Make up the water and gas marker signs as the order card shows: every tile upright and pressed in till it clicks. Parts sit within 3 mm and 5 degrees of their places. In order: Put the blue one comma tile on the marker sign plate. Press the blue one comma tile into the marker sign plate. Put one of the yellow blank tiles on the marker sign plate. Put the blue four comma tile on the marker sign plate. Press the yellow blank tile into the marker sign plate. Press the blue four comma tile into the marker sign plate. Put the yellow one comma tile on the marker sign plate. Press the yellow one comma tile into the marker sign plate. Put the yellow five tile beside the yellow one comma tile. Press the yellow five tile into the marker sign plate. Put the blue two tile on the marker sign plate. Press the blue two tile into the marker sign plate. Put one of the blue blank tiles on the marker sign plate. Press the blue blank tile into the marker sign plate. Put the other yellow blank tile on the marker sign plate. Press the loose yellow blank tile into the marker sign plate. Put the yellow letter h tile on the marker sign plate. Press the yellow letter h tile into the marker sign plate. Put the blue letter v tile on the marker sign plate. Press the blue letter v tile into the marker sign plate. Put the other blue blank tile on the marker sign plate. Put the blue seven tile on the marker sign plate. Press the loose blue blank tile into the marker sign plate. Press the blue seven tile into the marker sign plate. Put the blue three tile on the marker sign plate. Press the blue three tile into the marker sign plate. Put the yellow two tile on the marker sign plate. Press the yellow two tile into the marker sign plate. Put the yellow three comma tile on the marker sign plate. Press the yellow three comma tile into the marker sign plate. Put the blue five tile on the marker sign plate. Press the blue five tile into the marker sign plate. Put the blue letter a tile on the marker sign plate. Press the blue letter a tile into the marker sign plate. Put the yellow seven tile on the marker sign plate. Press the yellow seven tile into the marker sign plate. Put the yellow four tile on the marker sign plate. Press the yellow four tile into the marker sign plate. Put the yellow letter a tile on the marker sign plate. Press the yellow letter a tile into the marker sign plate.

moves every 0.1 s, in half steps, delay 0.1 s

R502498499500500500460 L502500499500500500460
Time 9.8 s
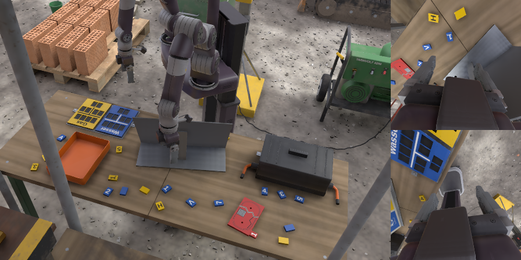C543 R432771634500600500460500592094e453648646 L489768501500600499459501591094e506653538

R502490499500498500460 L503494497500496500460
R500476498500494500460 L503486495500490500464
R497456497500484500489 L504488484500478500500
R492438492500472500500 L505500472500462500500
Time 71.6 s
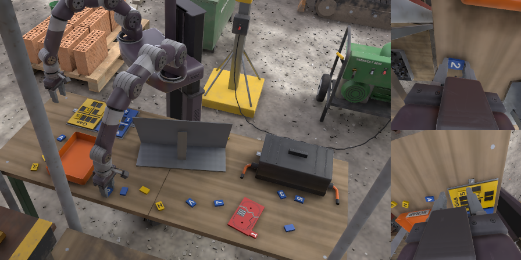C543 R350781602500600500534500594050e384669629 L427813486500600500540500592037e451704527

R436440509 L501486502
R447452508500502500500 L501476504
R459474507 L500468516500494500500
R472492506500502500500 L496466532500484498500
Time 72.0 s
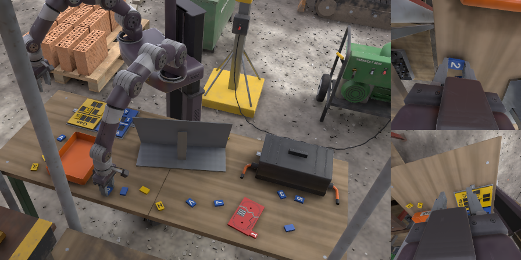C543 R336767604500600500536500593050e381667634 L427811486499600500540500592037e451702528

R485502503 L492464551500468498500
R495506503 L487462569500450500500
R500502502500500502500 L484460591500428500500
L482460607502412499500
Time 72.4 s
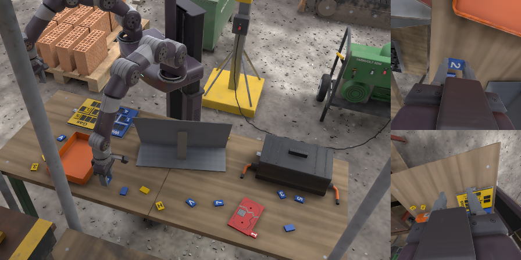C543 R332767604501600500537499593050e379669634 L425803495500600499519501598037e450691533

L479460612502402499500
L477464614502398500500
R501500502 L474470615502396500500
L474476615502396500500
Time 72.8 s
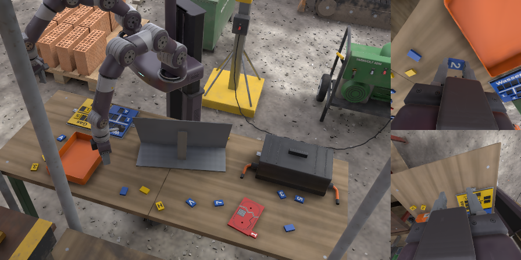C543 R332767604500600500537500593050e379669634 L420796518500600499452501588037e445677545

L474488617502396500500
L476498618502396500500
L478506618502398500500
L480510619502398500500
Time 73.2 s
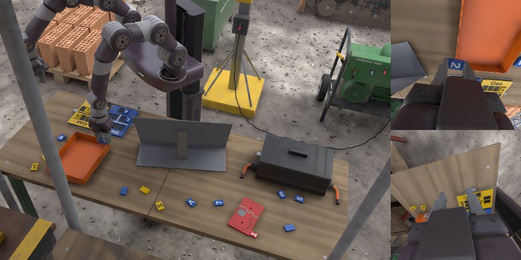C543 R332767605500600500537500593050e379669634 L415793542500600499405500531037e439671559

L482518619502396500500
L482522617500396500500
L482526609500396500500
L481528596501398502500
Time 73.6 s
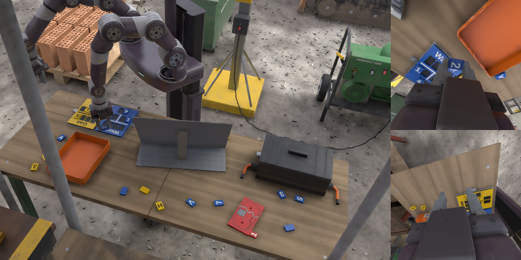C543 R332767605500600500537500593050e379669634 L411796567500600499409500458037e432672574

L485528581501412502500
L487528563502428500500
L491526545500446500500
L495522528500464502500
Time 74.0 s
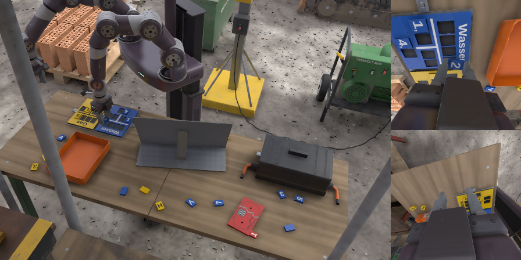C543 R332767605500600500537500593050e379669634 L408802584500600500453500412037e427677586

L499516514500482502500
L501508506
L501502502500498500500
L502500500
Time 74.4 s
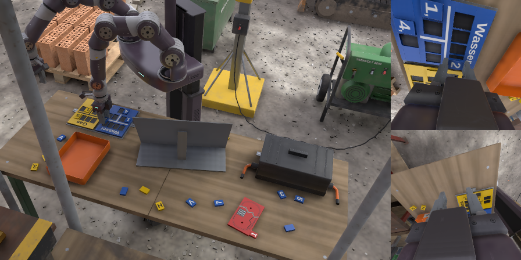C543 R332767605500600500536500593050e379669634 L407806588500600499469499405037e425680589

hold
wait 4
R505498497 L505500497
hold
R504498499
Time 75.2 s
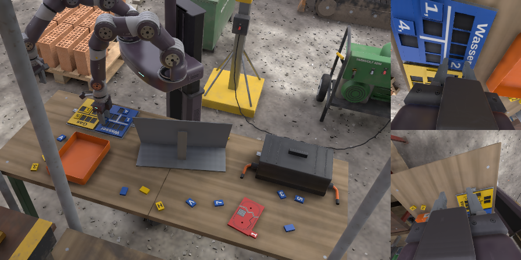C543 R332767604500600500537500593050e379669634 L407806588500600500469499405037e425681589

hold
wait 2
L502498500502500500500
hold
hold
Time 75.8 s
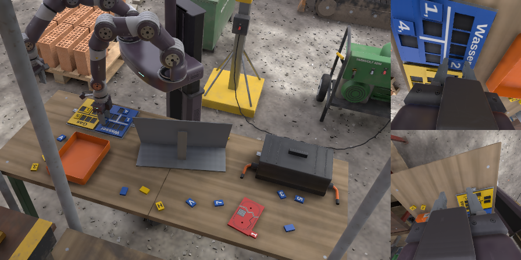C543 R333767604500600500537500593050e379669634 L407806588500600500469500405037e425681589

hold
L500506500
L498512501
L500516502
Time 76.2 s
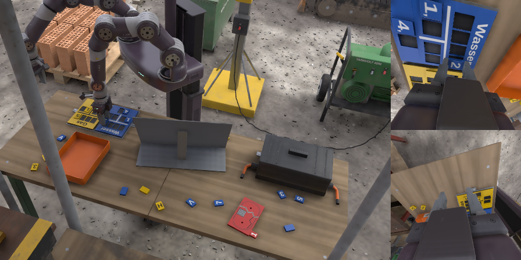C543 R333767604500600500537500593050e379669634 L407807588500600500469500405037e424681589

L502516500
L502514500
L502510500500498500510
L502506500500500500508
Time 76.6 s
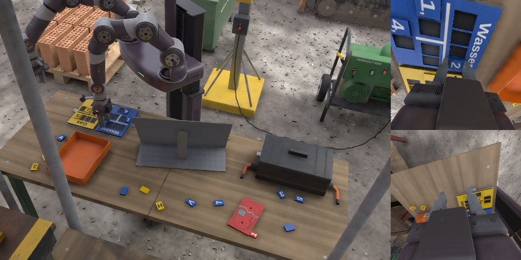C543 R333767604500600500537500593050e379669634 L407811588500600500469500405039e423684589

L502500500
L502486500
L504478501
L504484499
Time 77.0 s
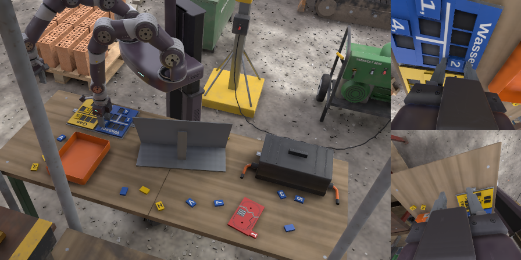C543 R332767604500600500537500593050e379669634 L406810588500600500469500405045e423684589

hold
hold
hold
L502498500500500500479
hold
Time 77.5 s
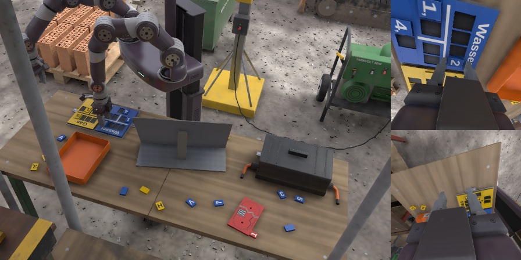C543 R333767604500600500537500593050e379669634 L407809588500600500469500405045e424683589

hold
hold
L502504500
L502510500
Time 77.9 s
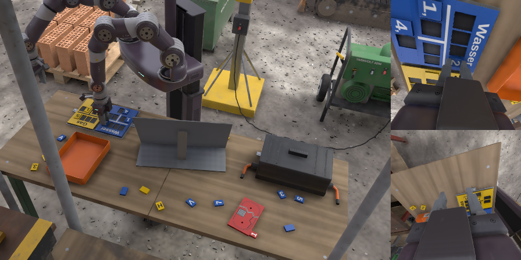C543 R333767604500600500537500593050e379669634 L407809588500600500469500405024e424683589

L502516500
L502518500
L502520500
hold
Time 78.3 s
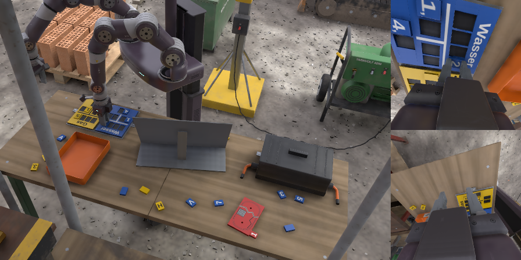C543 R333767604500600500536500593050e379669634 L407810588500600500469500405024e423684589

hold
hold
hold
L504508501
L504496499
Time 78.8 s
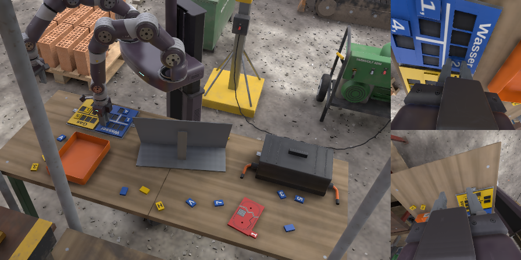C543 R333767604500600500537500593050e379669633 L407810588500600500469500405024e423684589

L506482491
L511466480500498500526
L518456459
L528454437500498500500
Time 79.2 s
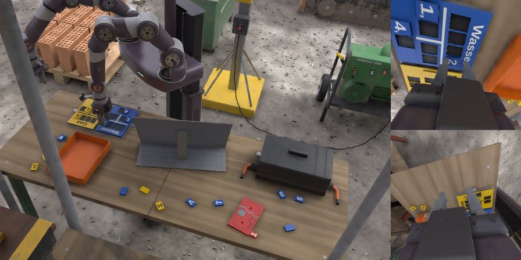C543 R332768604500600500537500593050e379669634 L408806585500600500470500405049e425681587

L534456409500498500500
R502498499 L541458391500496500500
L546464377500496500500
L551470372498496500500
